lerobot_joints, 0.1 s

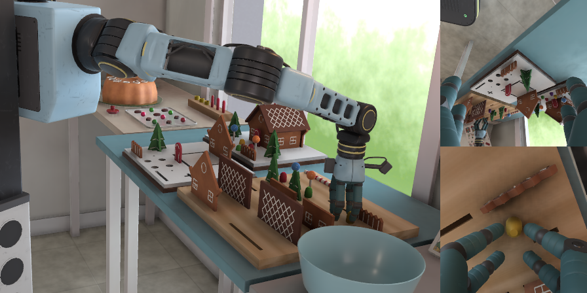R joints 55 86 -75 70 -85 70 -47, 378 -620 866, 0 0 -100, -87 -50 0, 20, tips 19 -18 131, 19 19 131, -19 19 131, -19 -19 131. L joints 116 83 -111 124 -66 66 51, 414 219 1057, 15 -51 -85, 97 25 3, 112, tips 19 66 131, 19 -66 131, -19 -66 131, -19 66 131. Torso joints 721. Base. Camera -769 -978 1352, 82 49 -29, 53 -85 6
{"right_j1.pos": 54.6, "right_j2.pos": 86.4, "right_j3.pos": -75.1, "right_j4.pos": 70.2, "right_j5.pos": -84.8, "right_j6.pos": 69.9, "right_j7.pos": -47.3, "right_grip.pos": 18, "right_thumb_x.pos": 18.6, "right_thumb_y.pos": -17.6, "right_thumb_z.pos": 131.0, "right_index_x.pos": 18.6, "right_index_y.pos": 19.0, "right_index_z.pos": 130.7, "right_middle_x.pos": -18.6, "right_middle_y.pos": 18.9, "right_middle_z.pos": 130.7, "right_ring_x.pos": -18.6, "right_ring_y.pos": -18.6, "right_ring_z.pos": 130.7, "left_j1.pos": 116.3, "left_j2.pos": 83.2, "left_j3.pos": -110.6, "left_j4.pos": 123.6, "left_j5.pos": -66.0, "left_j6.pos": 66.2, "left_j7.pos": 50.8, "left_grip.pos": 100, "left_thumb_x.pos": 18.6, "left_thumb_y.pos": 66.1, "left_thumb_z.pos": 131.0, "left_index_x.pos": 18.6, "left_index_y.pos": -66.1, "left_index_z.pos": 131.0, "left_middle_x.pos": -18.6, "left_middle_y.pos": -66.1, "left_middle_z.pos": 131.0, "left_ring_x.pos": -18.6, "left_ring_y.pos": 66.1, "left_ring_z.pos": 131.0, "t1.pos": 720.6, "forward.pos": 0.0, "left.pos": 0.0, "turn_left.pos": 0.0}

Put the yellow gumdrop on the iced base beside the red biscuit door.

{"right_j1.pos": 54.6, "right_j2.pos": 86.3, "right_j3.pos": -75.1, "right_j4.pos": 70.2, "right_j5.pos": -84.8, "right_j6.pos": 69.9, "right_j7.pos": -47.3, "right_grip.pos": 11, "right_thumb_x.pos": 18.6, "right_thumb_y.pos": -12.6, "right_thumb_z.pos": 131.0, "right_index_x.pos": 18.6, "right_index_y.pos": 15.8, "right_index_z.pos": 130.7, "right_middle_x.pos": -18.6, "right_middle_y.pos": 15.5, "right_middle_z.pos": 130.7, "right_ring_x.pos": -18.6, "right_ring_y.pos": -15.4, "right_ring_z.pos": 130.7, "left_j1.pos": 116.3, "left_j2.pos": 83.2, "left_j3.pos": -110.6, "left_j4.pos": 123.6, "left_j5.pos": -66.0, "left_j6.pos": 66.2, "left_j7.pos": 50.8, "left_grip.pos": 100, "left_thumb_x.pos": 18.6, "left_thumb_y.pos": 66.1, "left_thumb_z.pos": 131.0, "left_index_x.pos": 18.6, "left_index_y.pos": -66.1, "left_index_z.pos": 131.0, "left_middle_x.pos": -18.6, "left_middle_y.pos": -66.1, "left_middle_z.pos": 131.0, "left_ring_x.pos": -18.6, "left_ring_y.pos": 66.1, "left_ring_z.pos": 131.0, "t1.pos": 720.6, "forward.pos": 0.1, "left.pos": 0.1, "turn_left.pos": 0.0}
